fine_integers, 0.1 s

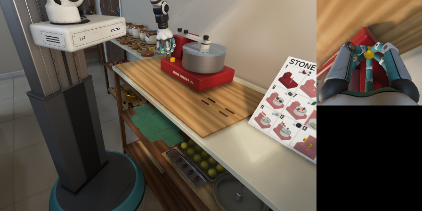R 208 545 976, 9 15 -98, 52 84 17, 23, tips 0 -20 146, 19 -6 146, 12 15 146, -11 16 146, -18 -6 145. Base. Camera 755 -560 1347, -41 75 -53, 88 48 0
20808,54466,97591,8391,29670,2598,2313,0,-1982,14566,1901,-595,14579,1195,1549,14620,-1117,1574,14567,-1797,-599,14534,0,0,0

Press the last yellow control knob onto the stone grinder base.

20797,54454,97608,8393,29669,2601,803,0,17,13344,-898,204,12680,-616,-787,12668,585,-525,12867,604,103,12934,3,-2,0
